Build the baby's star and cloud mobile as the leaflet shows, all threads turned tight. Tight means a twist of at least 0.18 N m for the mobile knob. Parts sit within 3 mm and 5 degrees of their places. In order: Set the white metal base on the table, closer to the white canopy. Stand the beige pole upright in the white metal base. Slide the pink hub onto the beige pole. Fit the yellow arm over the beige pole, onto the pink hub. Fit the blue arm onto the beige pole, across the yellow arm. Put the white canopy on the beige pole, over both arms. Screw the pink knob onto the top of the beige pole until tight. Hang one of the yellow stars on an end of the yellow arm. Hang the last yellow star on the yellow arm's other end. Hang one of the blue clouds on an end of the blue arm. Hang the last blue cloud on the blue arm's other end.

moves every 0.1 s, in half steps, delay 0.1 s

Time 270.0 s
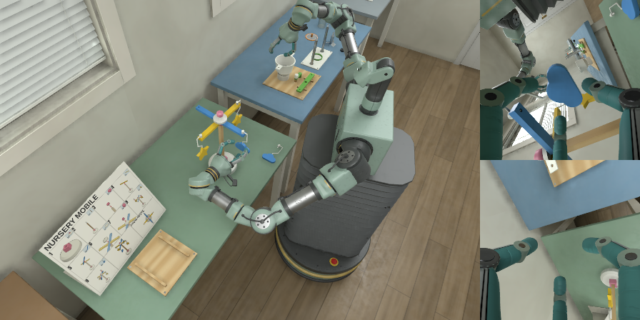C552 R540719589468591525509529405064t500460646i535520646m465520646e612692611 L493762470563503578497600499063t500540647i534480647m466481647e518764391

R467498462510454495500 L484486447478492519500
R472500462510454495500 L495486456472488524500
R476504461513454494500 L501484462466486528500
R480504463513454494500 L504484465465484530500
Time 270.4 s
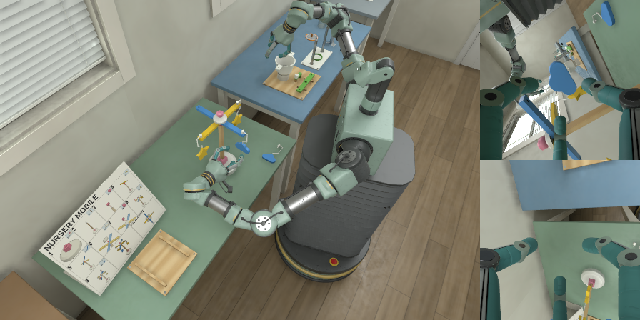C552 R533719582464591521539535415064t500460646i535520646m465520646e607690609 L489761461556524580484597482063t500540647i534480647m466481647e519757383

R482506463513454494500 L504482465465484530500
R482508463513454494500 L506484466465484530500
R486510463514454492500 L507484464465484530500
R486512463515454493500 L507484464465484530500
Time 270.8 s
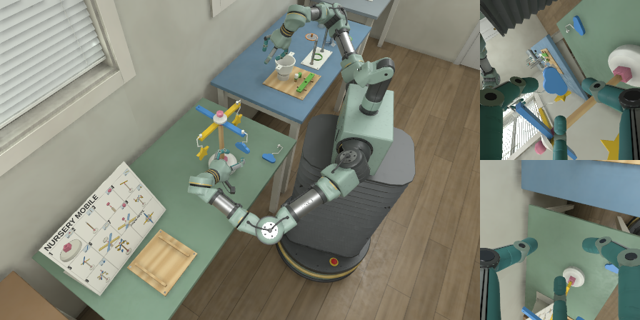C552 R530721576462591519559539430064t500460646i535520646m465520646e602689608 L489759455544546577472589463063t500540647i534480647m466481647e522749373

R491512462515456493500 L508484462465486530500
R491514462515456495500 L508484462465486530500
R492514463515456495500 L506484460465486530500
R494514466515454495500 L508484456465486530500
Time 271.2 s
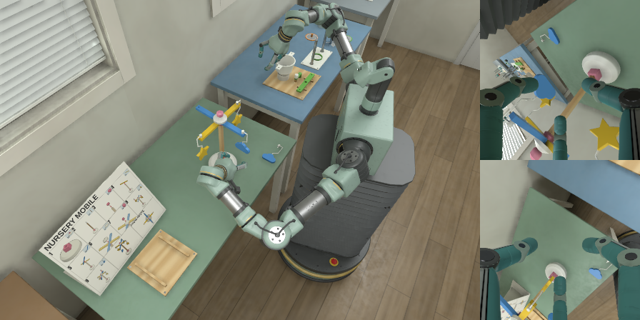C552 R527724569461591517579542455064t500460646i535520646m465520646e599689606 L490757448524570567461570441063t500540647i534480647m466481647e526742366

R495514466515454495500 L507482453464486529500
R496516464515454495500 L508482450464486529500
R496516464515456495500 L509482448464486529500
R498518465515456495500 L508484445464486529500
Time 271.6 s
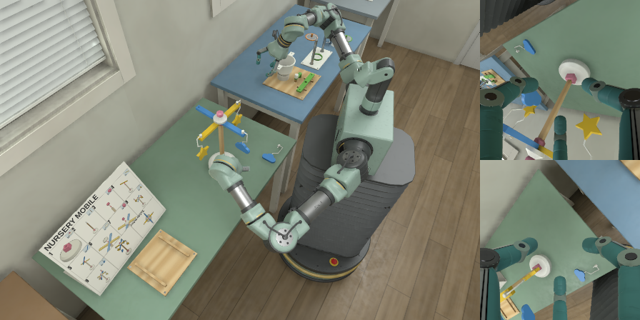C552 R526726563460590514588542479064t500460646i535520646m465520646e596689605 L490755440508584553456551426063t500540647i534480647m466481647e529734360

R500518466515454495500 L508484445464486529500
R500520466515454495500 L506484445466486528500
R499518468517454496500 L506486445464486527500
R501520468517456496500 L504486444464486529500
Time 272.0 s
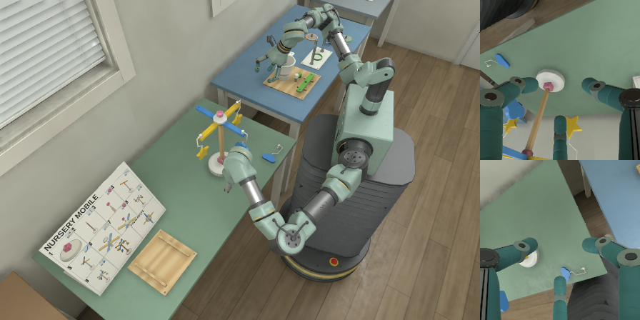C552 R526730557459591512591540508064t500460646i535520646m465520646e593689604 L490753429488593534457526414063t500540647i534480647m466481647e533728356

R501520468517456496500 L503488441464486529500
R504522467517456496500 L501490441464486529500
R504522467516456497500 L500492438464486527500
R504522467516454497500e485496490 L499492440467486526500
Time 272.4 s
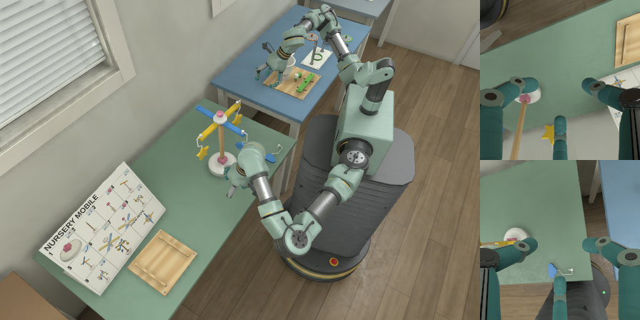C552 R525734551459591510586535536064t500460646i535520646m465520646e589688602 L490752418470595511462499407063t500540647i534480647m466481647e536723354

R503522469515454495500 L498494448473490520500
R503522469515454495500 L498494459482492515500
R505522470517456496500 L498496476
R505524470517456496500
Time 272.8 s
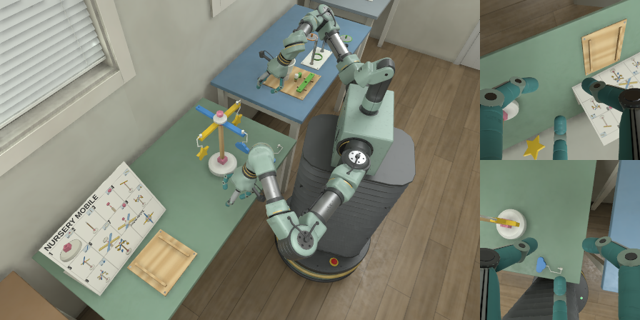C552 R526738546459591507574528562064t500460646i535520646m465520646e587688601 L489751409459591495469481407063t500540647i534480647m466481647e539722351

R505524470517456496500 L501498498497500501500
R505524470515456495500
R505526470515456493500
R506526472515456493500 L504496501
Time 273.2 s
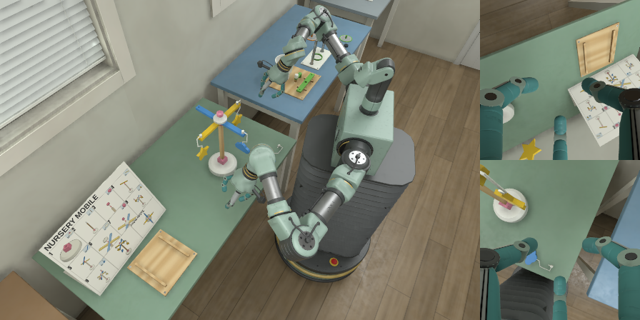C552 R526743540460591506555519581064t500460646i535520646m465520646e583688598 L488751408458591494470479407063t500540647i534480647m466481647e539722351

R506526472517456494500
R506526472515454493500
R506526472516454491500
R506528472514456490500
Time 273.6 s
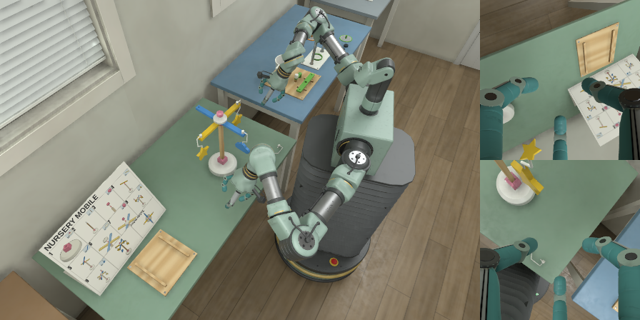C552 R527748535462593504531508595064t500460646i535520646m465520646e578688595 L489751408458591494469479407063t500540647i534480647m466481647e539722351

R508530473514456490500
R508530473514456490500
R508530473514456490500
R507530475514456490500
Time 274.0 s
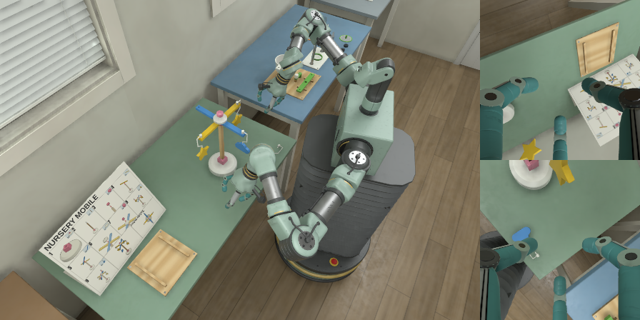C552 R528753530467594504505498600064t500460646i535520646m465520646e573688592 L489751408458591494469479407063t500540647i534480647m466481647e539722351

R507530475512454490500
R507532475511454489500
R507532475511454489500
R507534475511456489500
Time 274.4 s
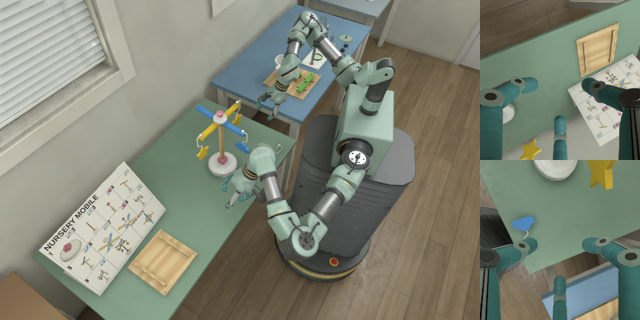C552 R529759525472596503478491597064t500460646i535520646m465520646e568689588 L489751408458591494469479407063t500540647i534480647m466481647e539722351

R508534478511456489500
R508534478509456488500
R508536478509454488500
R508536478509454488500
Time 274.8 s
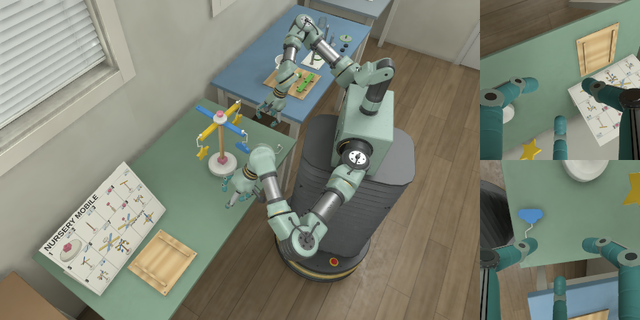C552 R530766521479598502452488587064t500460646i535520646m465520646e563691584 L489751408458591494469479407063t500540647i534480647m466481647e539722351

R508538478507454488500
R508540478507454488500
R508542479505454487500
R506544479505454487500
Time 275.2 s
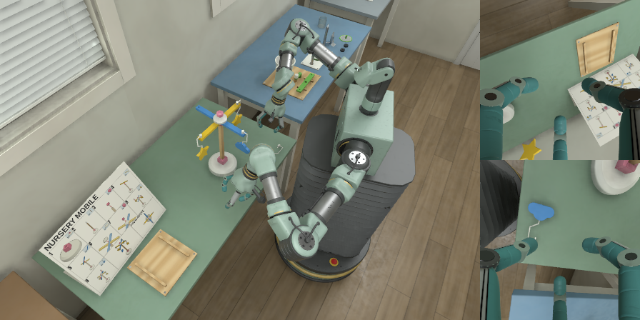C552 R531773517486599502429488569064t500460646i535520646m465520646e558694580 L489751408458591494469479407063t500540647i534480647m466481647e539722351

R507546481504454489500
R508548479504454489500
R509552482502454490500
R509556482502454490500
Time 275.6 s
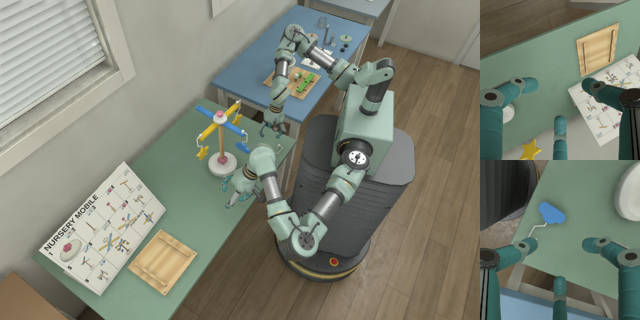C552 R532781513493600502412493546064t500460646i535520646m465520646e553699575 L489751408458591494469479407063t500540647i534480647m466481647e539721351

R508562484499454491500
R506568483499454491500
R508582484498460493500
R507594486500468496500
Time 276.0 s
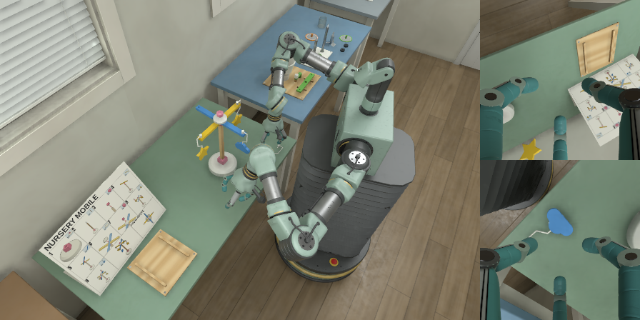C552 R533793510499600500402498520064t500460646i535520646m465520646e549706572 L489751408458591494469479407063t500540647i534480647m466481647e539721351

R506586489499480497500
R505568493
R504540500500496500500
hold
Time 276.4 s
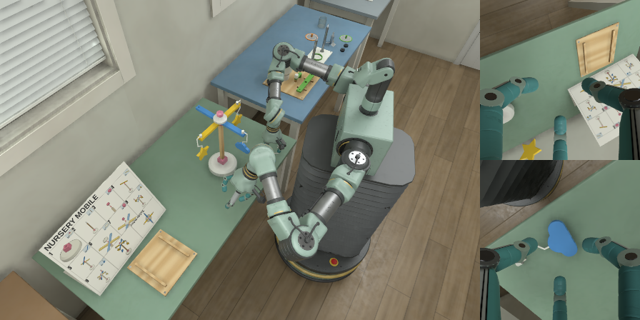C552 R534807508501600500400501508064t500460646i535520646m465520646e545716569 L489751408458591494469479407063t500540647i534480647m466481647e539721351

hold
R502498501499500502500
hold
hold
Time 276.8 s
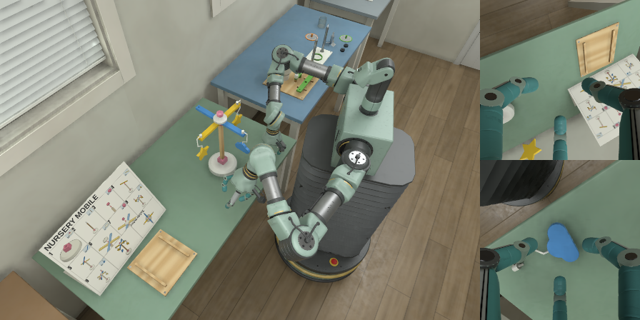C552 R534809508500600500400500508064t500460646i535520646m465520646e545716569 L489751408458591494469479407063t500540647i534480647m466481647e539721351

hold
hold
hold
R503496503 L503496503
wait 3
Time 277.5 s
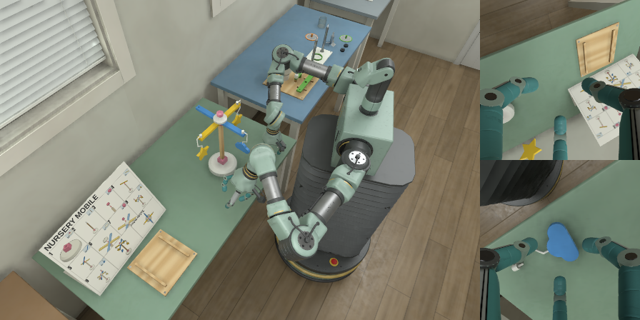C552 R534808508500600500400500508064t500460646i535520646m465520646e545716569 L489751408458591494469479407063t500540647i534480647m466481647e539721352

hold
R501504503i499499500m501499500
R501510503t500504499i494496499m506496499
R501520503t500503500i498498500m503499500
R502528501t500503500i496498500m504498500
R502534501500500500500t500509499i490494498m510494498
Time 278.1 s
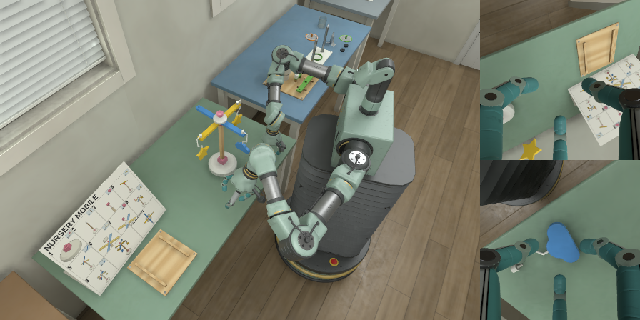C552 R534811509500600500400500508057t500463646i532518646m469518646e545718569 L489751408458591494469479407063t500540647i534480647m466481647e539721352

R502534501t500501500i498499500m502499500
R502528501t500499501i502501501m498501501
R504520501
hold
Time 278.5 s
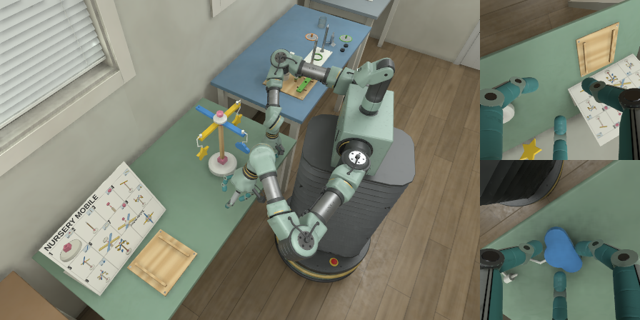C552 R534817509500600500400500508052t500465646i529517646m471517646e544722568 L489751408458591494469479407063t500540647i534480647m466481647e539721352

R502502501
R502500501i501501500
Rm499501500
hold
Rt500505500i496498500m504498500
Rt500512500i490494500m510495500
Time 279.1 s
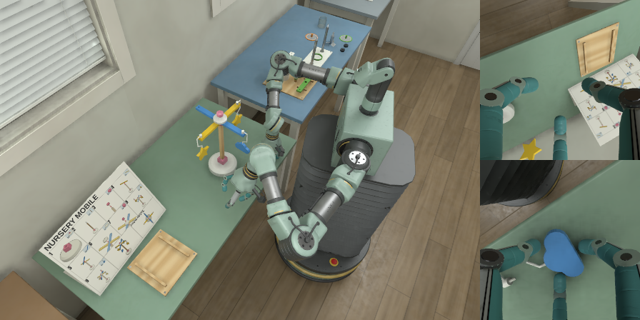C552 R534818509500600500400500508055t500464647i531517646m470517646e544723568 L489751408458591494469479407063t500540647i534480647m466481647e539721352

Rt500505500i497499500m503499500
Rt500508498i490494497m510494497
Rt500513494i483490492m517490492
Rt500517492i478487489m522488489
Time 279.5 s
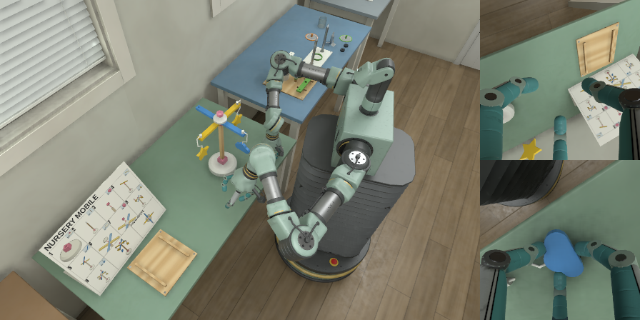C552 R534818509500600500400500508040t500472646i525514646m476513646e544723568 L489751408458591494469479407063t500540647i534480647m466481647e539721352

Rt500516494m520490491
hold
hold
R502494501
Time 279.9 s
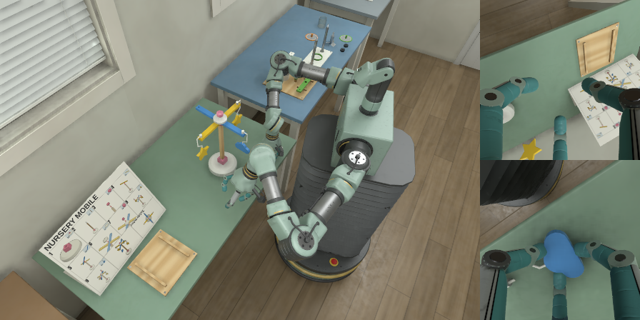C552 R534818509500600500400500508037t500474646i524514646m477513645e544723568 L489751408458591494469479407063t500540647i534480647m466481647e539721352

R502488501i479487490
R502474501
R502462501
R502460501
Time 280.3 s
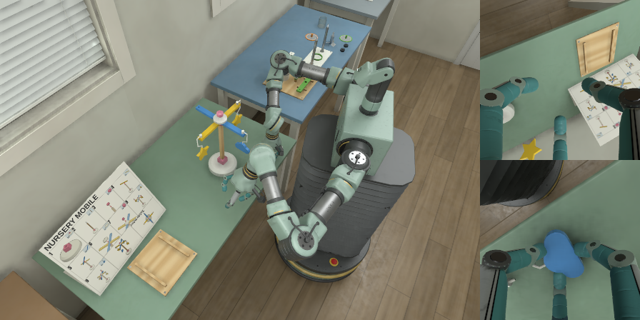C552 R534816509500600500400500508037t500474646i524514646m478513645e545720569 L489751408458591494469479407063t500540647i534480647m466481647e539721352

R504466501
R504478501
hold
hold
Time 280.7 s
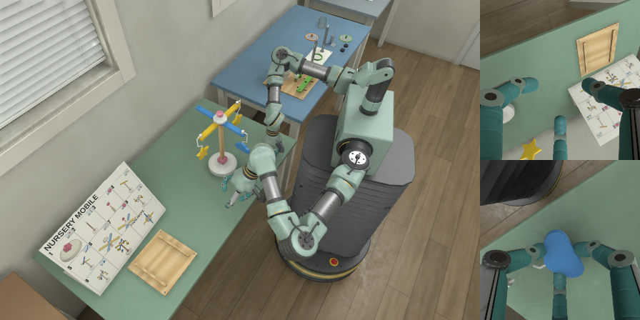C552 R534810509500600500400500508037t500474646i524514646m478513645e545717569 L489751408458591494469479407063t500540647i534480647m466481647e539721352

hold
R502480507
R501460513
R500430534499502502500m519491492
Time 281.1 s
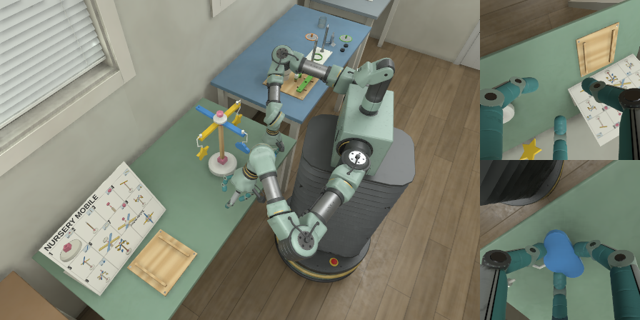C552 R534808509500600500400500508037t500474646i524514646m478513645e546715570 L489751408458591494469480407063t500540647i534480647m466481647e539721352

R501410556497506501500
R498400580497510503500
R496404597495512502500
R495416611494516504500
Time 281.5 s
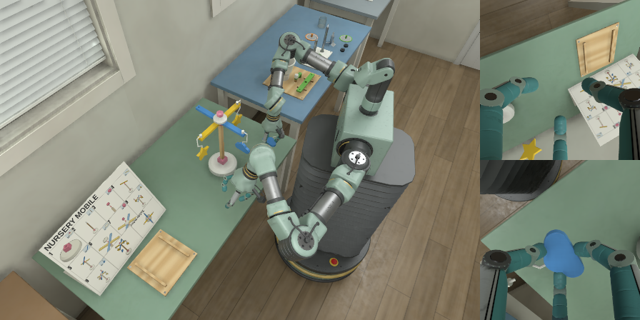C552 R533792521498600498401499513037t500474646i524514646m478513646e556704582 L489751408458591494469480407063t500540647i534480647m466481647e539721352

R492424619492518504500
R490432624492520504500 L502498501
R487438625492522505500
R484442629492524505500
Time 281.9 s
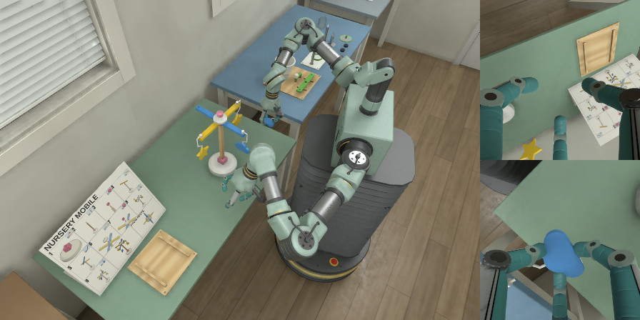C552 R530780542495600494403497524037t500474646i524514646m478513646e575698598 L489751409458591494469479407063t500540647i534480647m466481647e539722351

R481446630489526507500
R477448630487530506500
R474452627485534507500
R470456621483538506500
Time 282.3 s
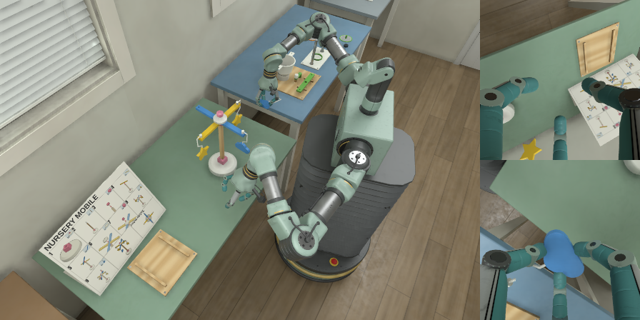C552 R525770567489598486410496544037t500474646i524514646m478513646e591700608 L489751409458591494469479407063t500540647i534480647m466481647e539722351

R466458613481540506500m520492491e545512521
R465462600479540505500e529510513
R463468587479540505500
R463474571477542504500
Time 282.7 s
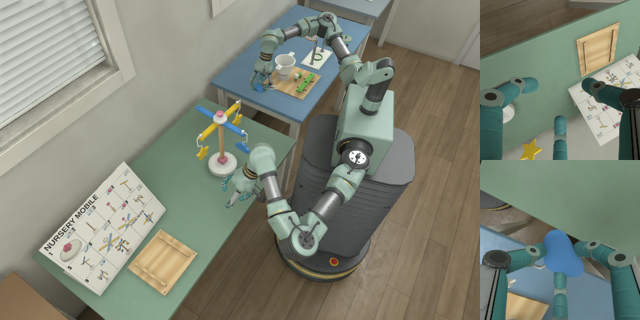C552 R520765582483596478421500562037t500474646i525514646m478513646e598702611 L489751409458591494469479407063t500540647i534480647m466481647e539722351

R463476559475542504500
R464478546474540501500
R464480534474540501500
R464484523475540499500
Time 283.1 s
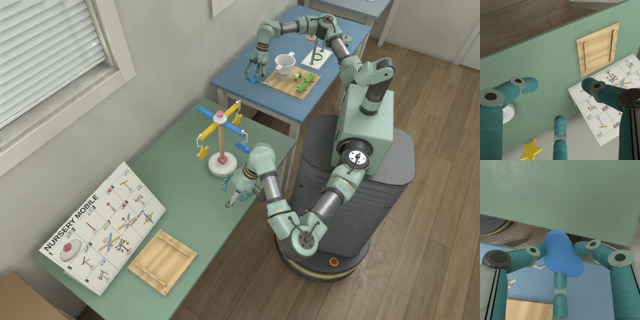C552 R513761591476592468439511578037t500474646i525514646m478513646e598705612 L489751409458591494469479407063t500540647i534480647m466481647e539722351

R462486516472540500500
R463488508471538498500
R463488501471538498500
R465490496472536496500
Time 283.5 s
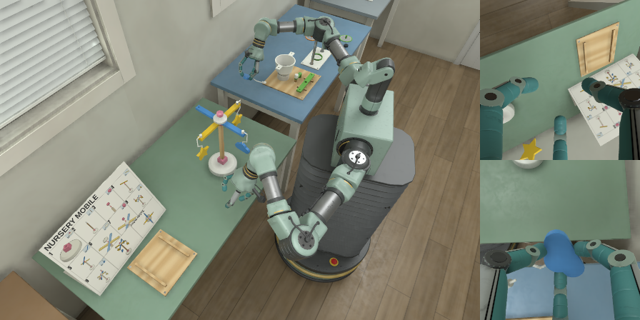C552 R505759593468586460459526587037t500474646i525514646m478513646e595707611 L489751409458591494469479407063t500540647i534480647m466481647e539722351

R465490491470536495500
R465492485468534494500
R465492480468534494500
R466494477466534494500
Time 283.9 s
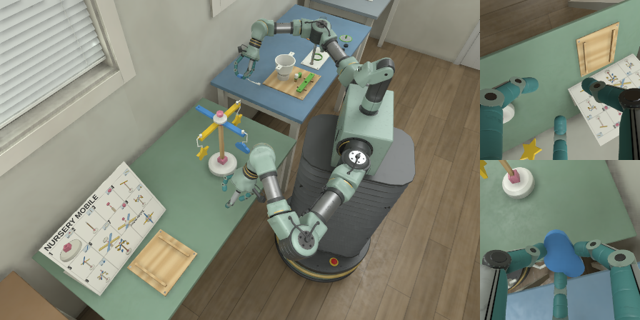C552 R499758591462579452479543588037t500474646i525514646m478513646e592710611 L489751409458591494469479407063t500540647i534480647m466481647e539722351

R466494470467534492500
R467496468465532491500
R466494464465530491500e479514492
R467496462465530491500t501514494i478487489m519491491
